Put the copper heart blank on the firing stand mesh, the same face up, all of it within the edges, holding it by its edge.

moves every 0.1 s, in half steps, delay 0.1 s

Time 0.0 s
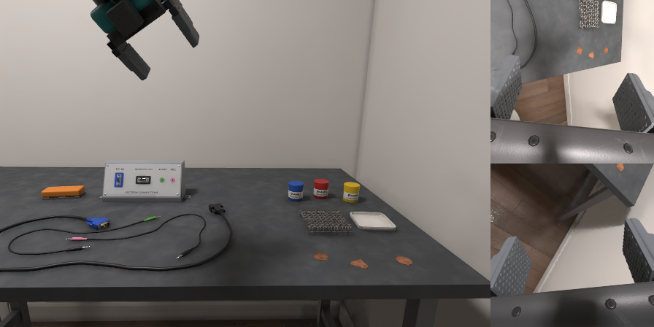C514 R555527278488566574564448556094 L471490373552573543585452479094

hold
L508506500
L523514500501500502497
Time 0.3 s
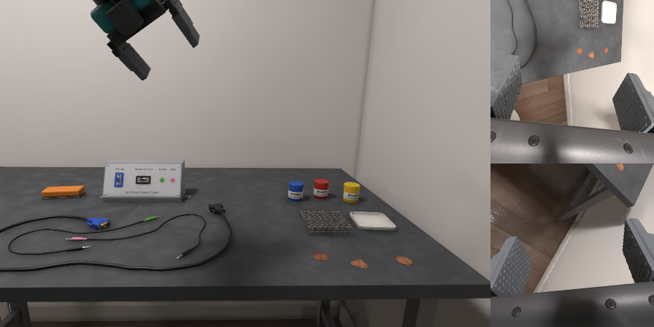C514 R555527278488566574564448556094 L471490373552573543585452479094

L540526498502500507500
L554538497504498509497
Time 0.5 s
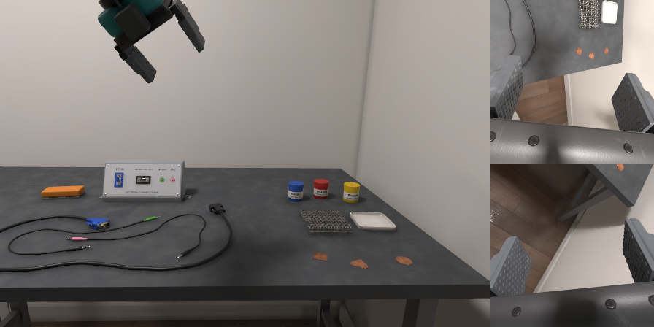C514 R555527278488566574564448556094 L475492372551574544586454478091

L567546496504498509500
L578552495504498509497
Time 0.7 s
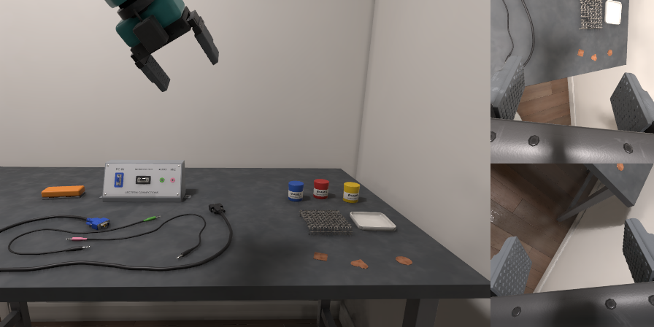C514 R555527278488566574564448556094 L481496372548575545588457479088

L581556496503498511500
L581558498505498512497
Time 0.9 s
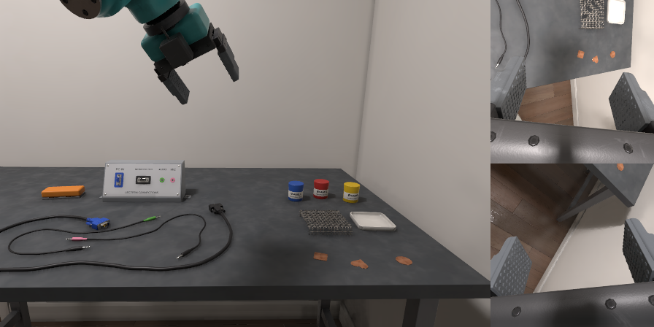C514 R555527278488566574564448556094 L490502371544577547590461479085

L579558497505500512500
L578556495505500512497
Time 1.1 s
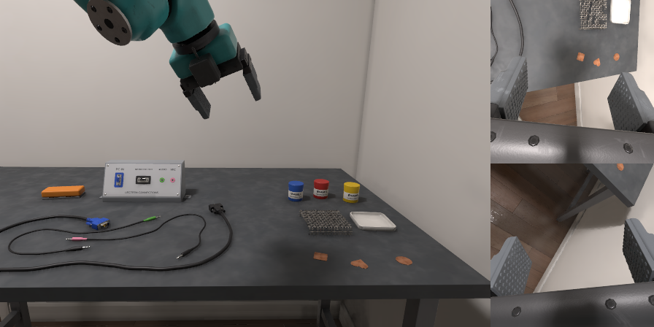C514 R555528278488566574564448556094 L499509371540578548592466479082

L578560495503498511500
L575560496503498511500
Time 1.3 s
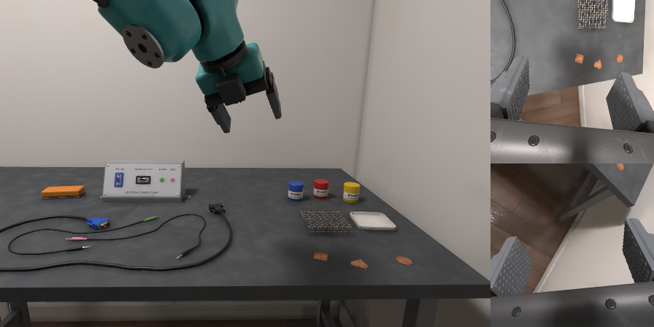C514 R555528278488566574564448556094 L507515370536579550593471478079

L577562497505498512500
L576560494505498512495
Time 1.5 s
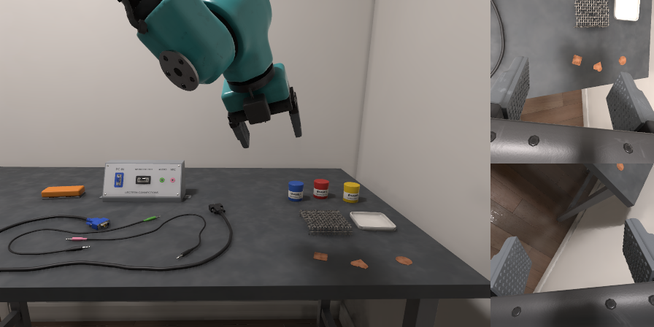C514 R555528278488566574564448556094 L516522370532580551594475479079

L575566496503498511500
L571566495503498511496
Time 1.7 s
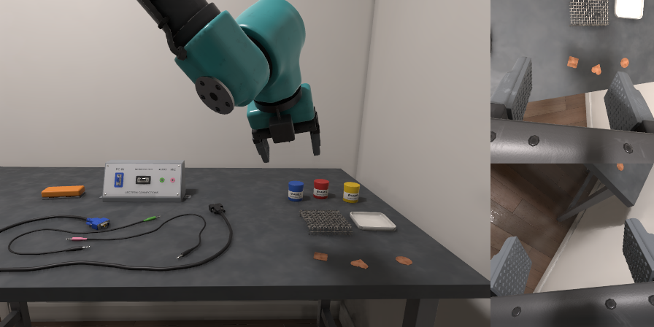C514 R555528278488566574564448556094 L524529369528580553596480479074

L569568497505500512500
L569566495505500512500
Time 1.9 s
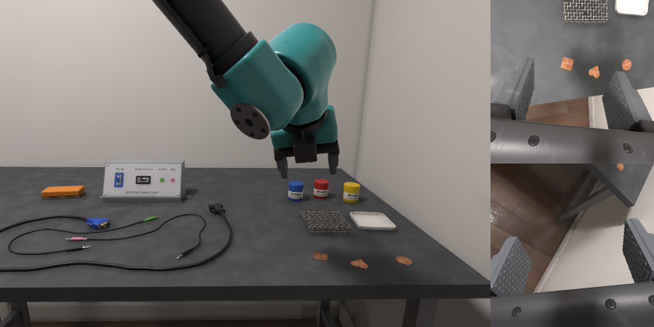C514 R555528278488566574564448556094 L532537369524581554597485479070

L567570496505498512500
L567574496505498512500
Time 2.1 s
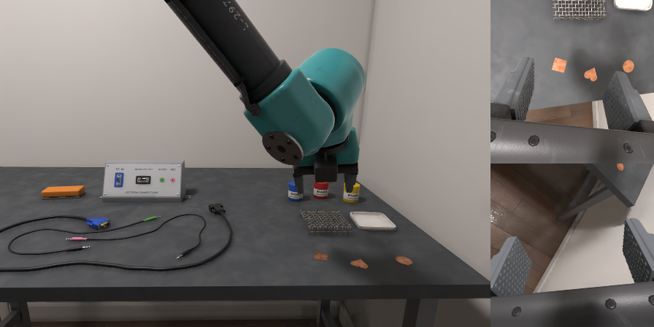C514 R555527278488566574564448556094 L539544368521581556597489479070

L559572496503498511500
L549562496504498509500
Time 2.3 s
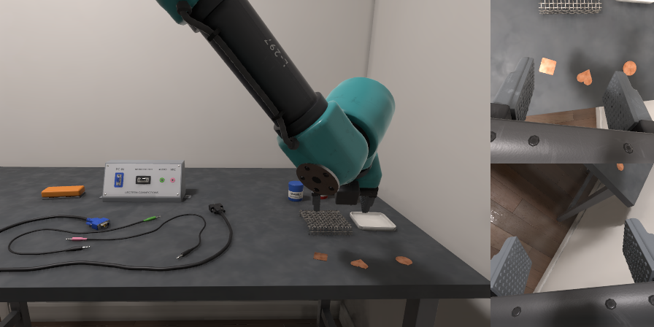C514 R556528278488566574564448556094 L546552368516581557598494480070

L538550497504500507500
L527538499503500505500
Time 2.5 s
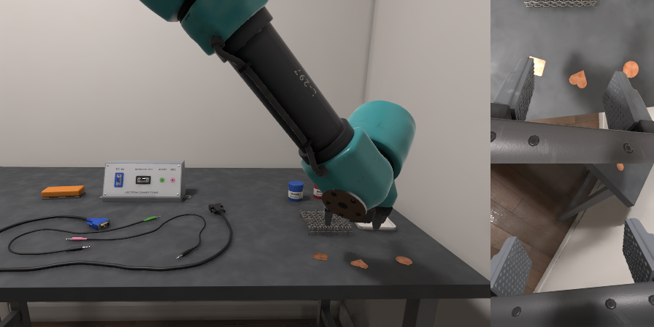C514 R555528278488566574564448556094 L551559367513580558598498481070

L515522500501500502500
hold
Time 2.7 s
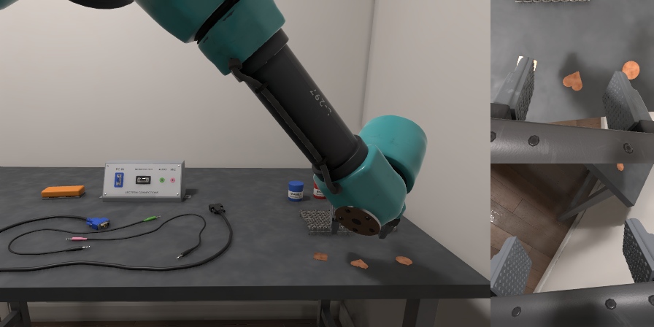C514 R556528278488566574564448556094 L554562367512580559598500481070

L500500502
hold
L500500500500500500471
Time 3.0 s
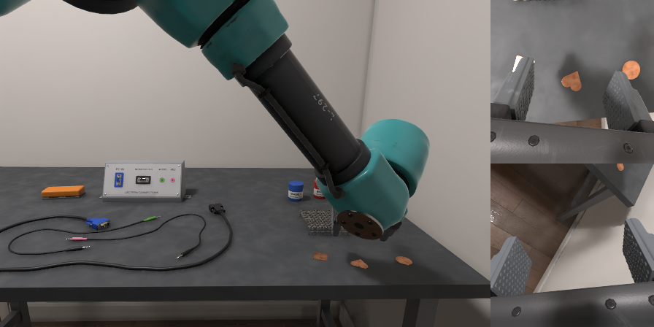C514 R555527278488566574564448556094 L554563367512580559598500481070

L500504498494496500500
L503510497485490500500
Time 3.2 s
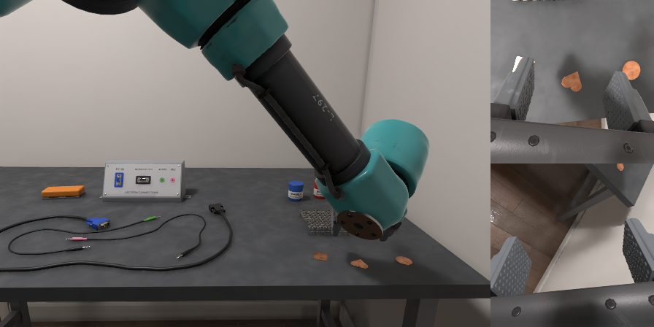C514 R555527278488566574564448556094 L554563367512580559598500481066

L503516497477484500500
L503520495471482499500
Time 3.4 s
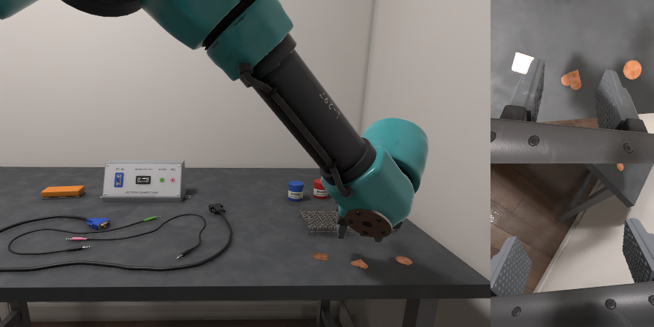C514 R555527278488566574564448556094 L554564367510583555599499484048

L504522493469480499500
L503522495469480499500
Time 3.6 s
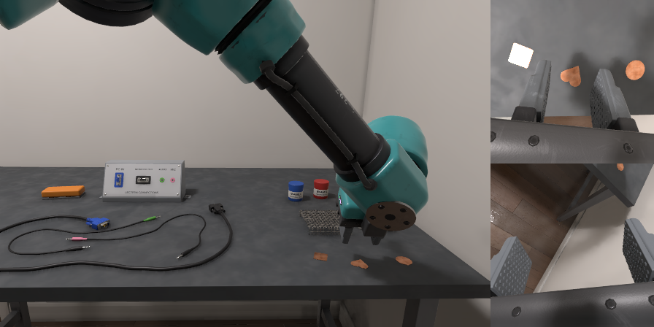C514 R555528278488566574564448556094 L555566366506588546600497491041

L503524495467478500500
L501524496467478500500
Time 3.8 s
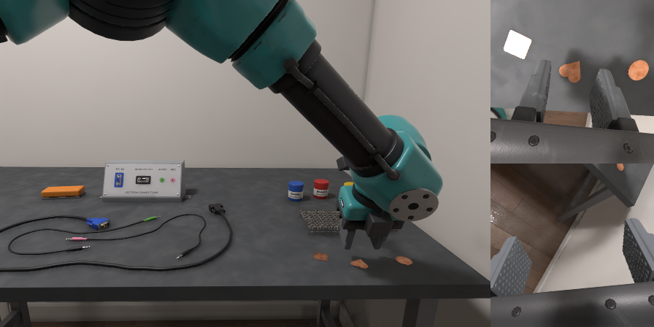C514 R555528278488566574564448556094 L555569366504593536600496499041

L501524496467480500500
L500524498467480498500
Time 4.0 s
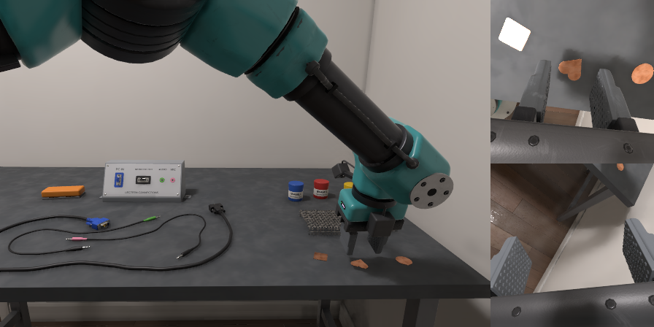C514 R555528278488566574564448556094 L555571365501597524600497508041

L500522498471482499500
L500516500477484500500
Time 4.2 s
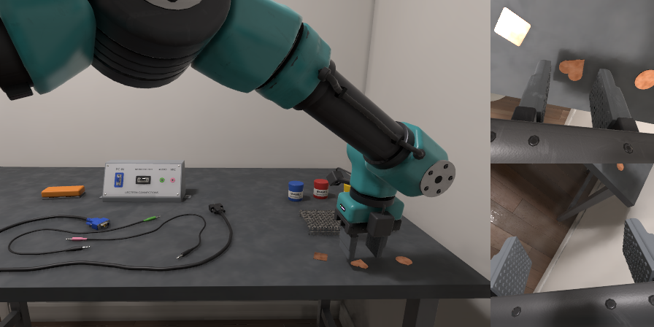C514 R555527278488566574564448556094 L555574365500599512599498516041

L500510498484490500500
L500504500
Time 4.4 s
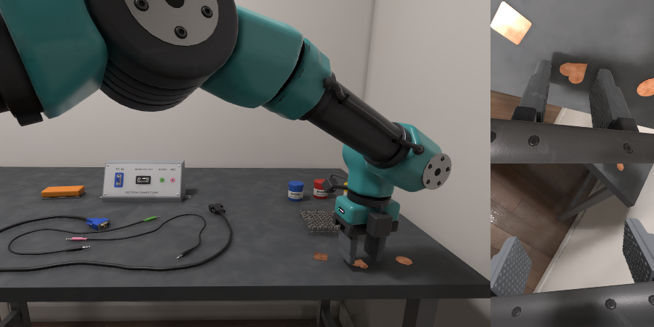C514 R555528278488566574564448556094 L555576365500600503598500522041

hold
hold
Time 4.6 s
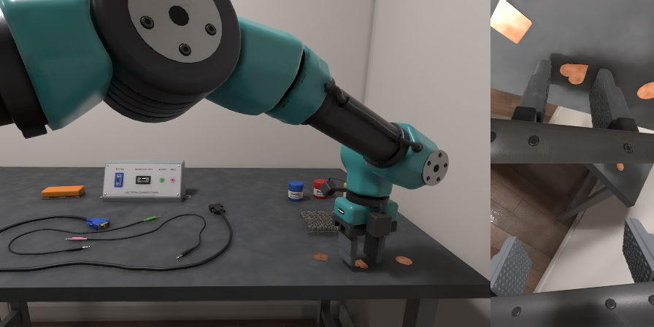C514 R555527278488566574564448556094 L556576365500600500597500524041

hold
L500506500
L500510500
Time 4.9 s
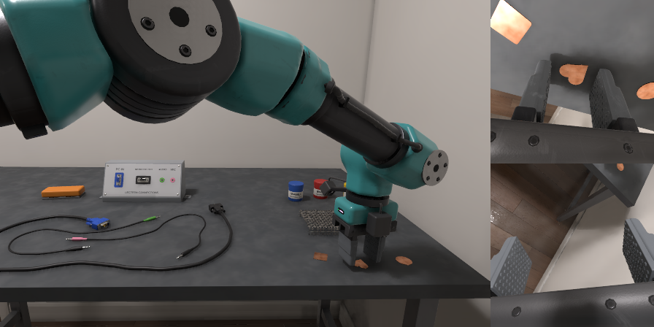C514 R555527278488566574564448556094 L555576365500600500597500524041

L500512500
L500512500
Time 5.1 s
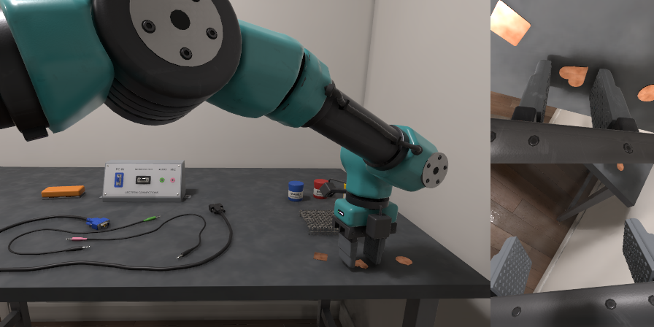C514 R555528278488566574564448556094 L556577365500600500597500524041

L500512500
L500508500
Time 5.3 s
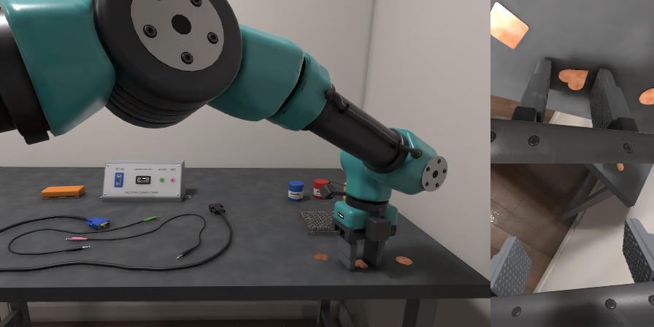C514 R555527278488566574564448556094 L556579365500600500597500524041

L500506500
hold
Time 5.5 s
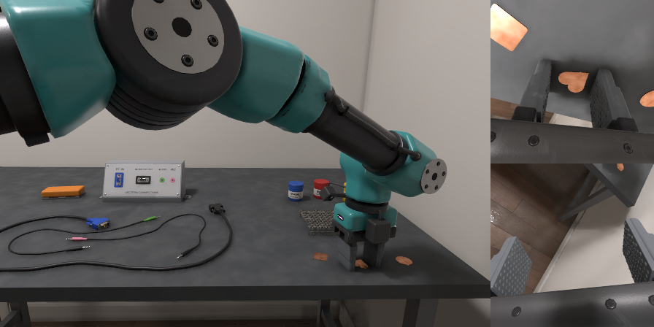C514 R555527278488566574564448556094 L556579365500600500597500524041

L500506500500498500483
hold
hold
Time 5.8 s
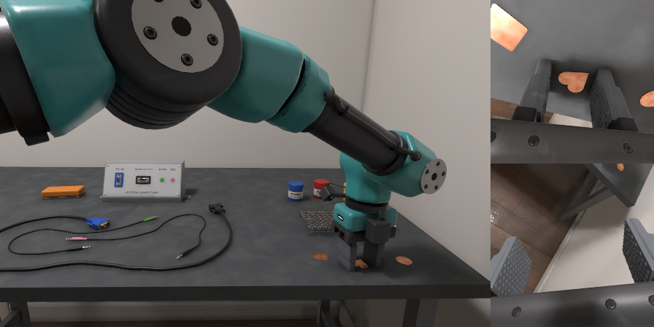C514 R555527278488566574564448556094 L556579365501600500597499524039

hold
hold
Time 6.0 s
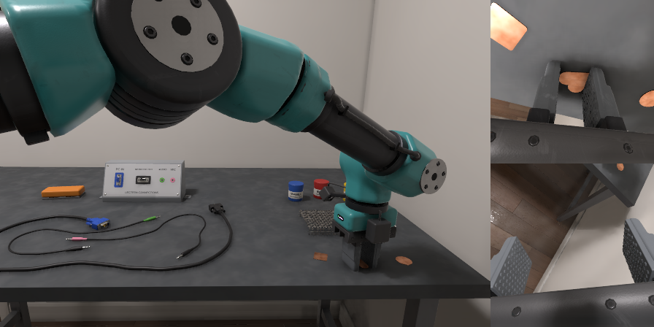C514 R555527278488566574564448556094 L556579365501600500597499524026

hold
L500494502502504500500
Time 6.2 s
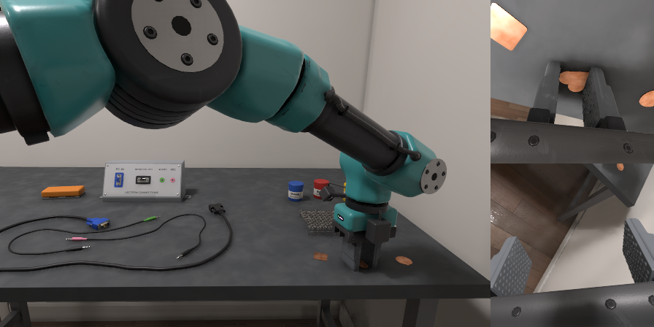C514 R555527278488566574564448556094 L556579365501600500597499524026

L500480502504510501500
L499458504504516501500
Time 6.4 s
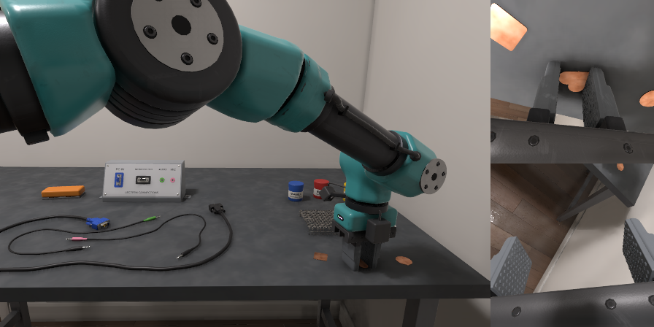C514 R555528278488566574564448556094 L556579365501600501597499523026

L497446512506522500500
L489442534510526500500
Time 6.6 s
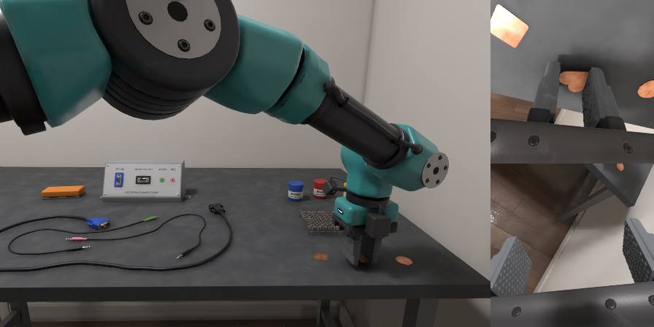C514 R555528278488566574564448556094 L556575365500600502598499517026

L484454558510530500500
L476474579511532499500
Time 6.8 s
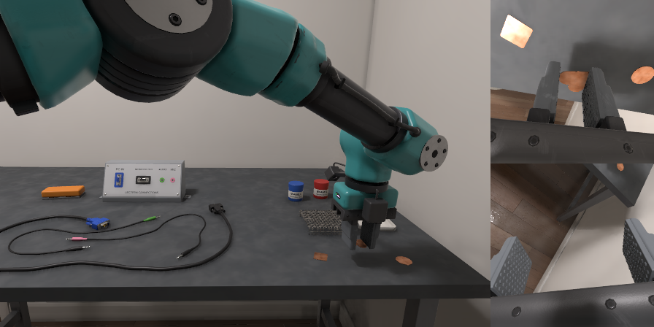C514 R555527278488566574564448556094 L555569369501600506600499508026

L475496584511532499500
L474506586510534500500
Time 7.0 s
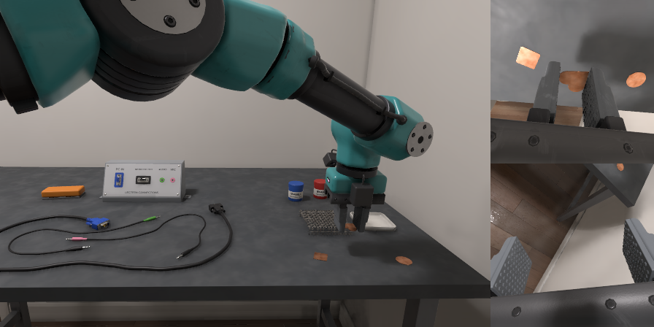C514 R555527278488566574564448556094 L552565377502600510600498495026

L475512584510532500500
L477514575511528499500
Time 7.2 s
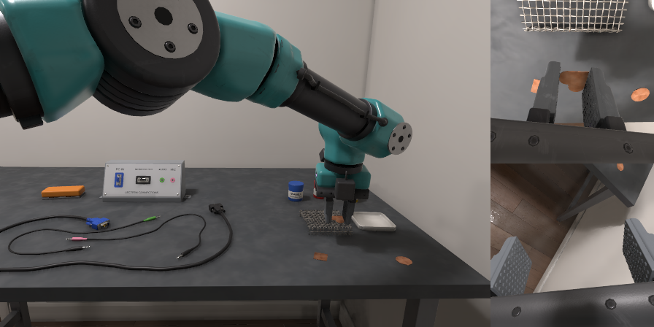C514 R555527278488566574564448556094 L550566386504599513598499482026

L483516560509524498500
L489514545506518500500
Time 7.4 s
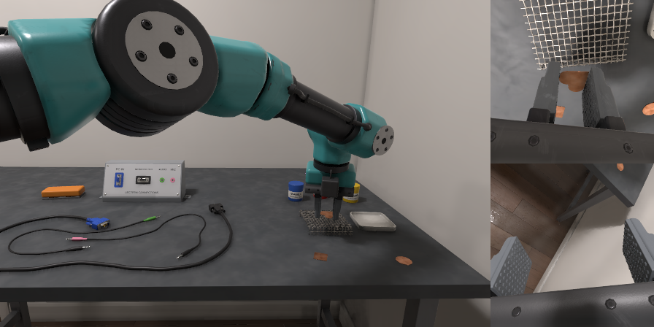C514 R555528278488566574564448556094 L547567395506599516596499471026

L493512529506512500500
L497508514
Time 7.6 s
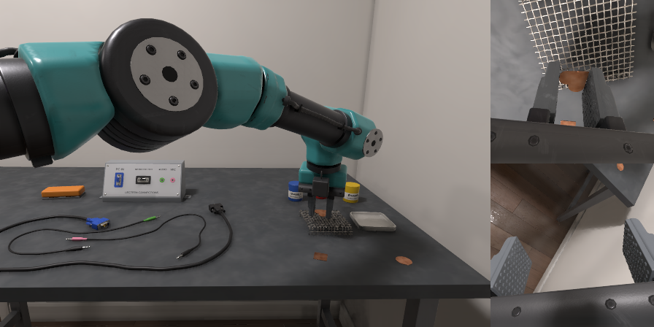C514 R555527278488566574564448556094 L546569400507598518593500464026

hold
L500500500
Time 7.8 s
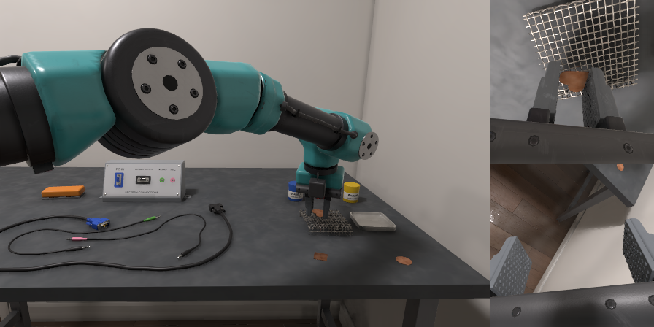C514 R555527278488566574564448556094 L545570402508598520593500462026

hold
L500500500
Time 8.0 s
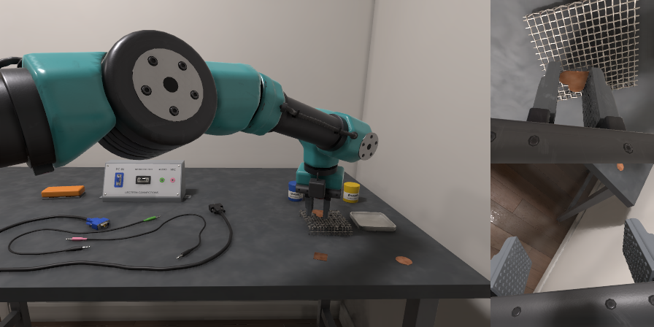C514 R555527278488566574564448556094 L545570402508598520593500462026

L500506500
L500512500
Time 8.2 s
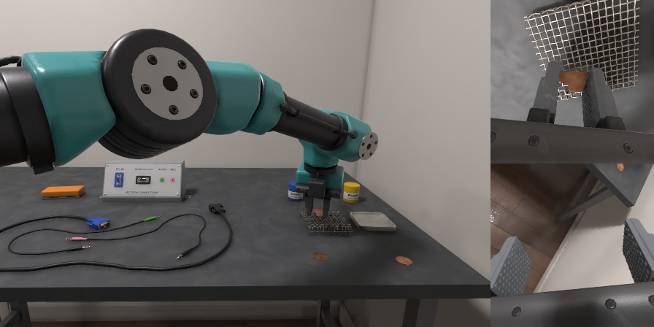C514 R555527278488566574564448556094 L545570402508598520593500462026

L500514500
L500512500
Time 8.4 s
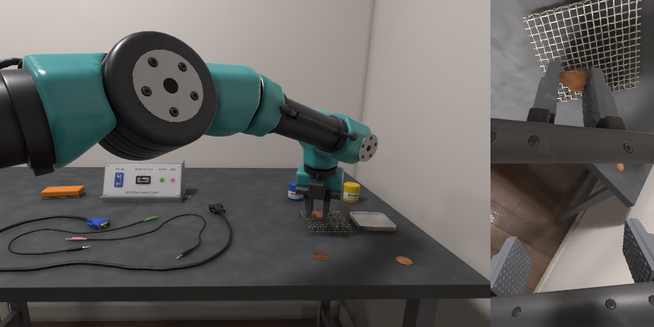C514 R555527278488566574564448556094 L545571402508598520593500462026

L500510500
hold
